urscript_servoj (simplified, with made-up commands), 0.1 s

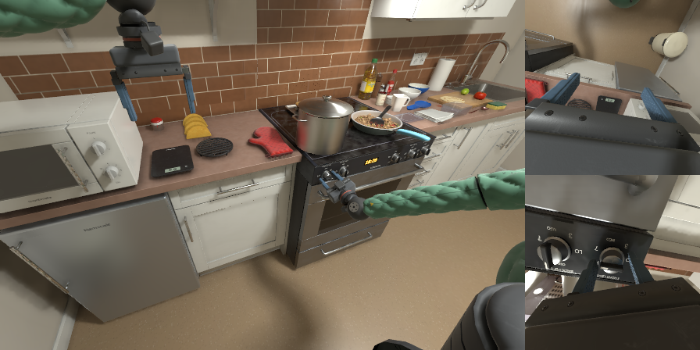R joints 80 79 -123 107 -60 -51 122, 745 -584 851, 100 0 0, 0 91 -40, 55. L joints 112 31 -86 110 113 -98 81, 641 6 1281, 0 0 -100, 0 100 0, 110. Torso joints 681. Camera 143 -36 1453, 74 -28 -61, -36 -93 0
right: servoj([1.3925, 1.3727, -2.1426, 1.8602, -1.0471, -0.8957, 2.1229])
right: rq_move(129)
left: servoj([1.9519, 0.5435, -1.5002, 1.9126, 1.9647, -1.7053, 1.4090])
left: rq_move(0)
set_torso([0.681])

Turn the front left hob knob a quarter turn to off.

right: servoj([1.3908, 1.3728, -2.1428, 1.8603, -1.0503, -0.9000, 2.1239])
left: servoj([1.9515, 0.5429, -1.5003, 1.9118, 1.9647, -1.7054, 1.4086])
